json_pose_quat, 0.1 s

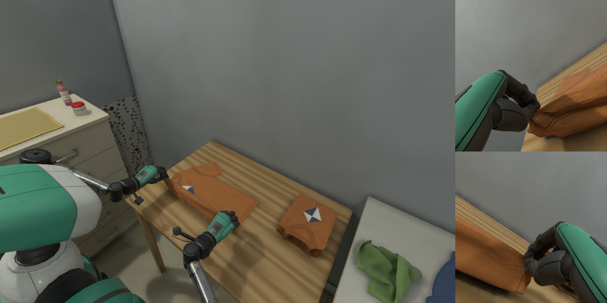R 563 -196 76, 67 1 -74, 74 -2 67, 0, tips 16 47 121, 19 59 125, 5 56 124, -12 53 122, -28 56 109. L 561 178 76, 67 -1 -74, -74 0 -67, 0, tips 14 -53 119, 22 -56 126, 4 -56 126, -12 -49 122, -27 -51 109. Base. Camera 165 -473 812, 63 46 -63, 61 -79 3
{"right": {"position": [0.563, -0.196, 0.076], "rotation": [0.248, 0.664, 0.656, 0.259], "gripper": 0.000, "thumb": [0.016, 0.047, 0.121], "index": [0.019, 0.059, 0.125], "middle": [0.005, 0.056, 0.124], "ring": [-0.012, 0.053, 0.122], "little": [-0.028, 0.056, 0.109]}, "left": {"position": [0.561, 0.178, 0.076], "rotation": [0.248, -0.660, 0.660, -0.259], "gripper": 0.000, "thumb": [0.014, -0.053, 0.119], "index": [0.022, -0.056, 0.126], "middle": [0.004, -0.056, 0.126], "ring": [-0.012, -0.049, 0.122], "little": [-0.027, -0.051, 0.109]}, "base": [0.000, 0.000, 0.000]}

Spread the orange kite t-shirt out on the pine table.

{"right": {"position": [0.561, -0.196, 0.070], "rotation": [0.273, 0.654, 0.646, 0.285], "thumb": [0.019, 0.071, 0.107], "index": [0.020, 0.040, 0.117], "middle": [0.005, 0.050, 0.121]}, "left": {"position": [0.559, 0.179, 0.071], "rotation": [0.274, -0.651, 0.649, -0.282], "thumb": [0.019, -0.073, 0.107], "index": [0.019, -0.035, 0.117], "middle": [0.004, -0.045, 0.120]}}
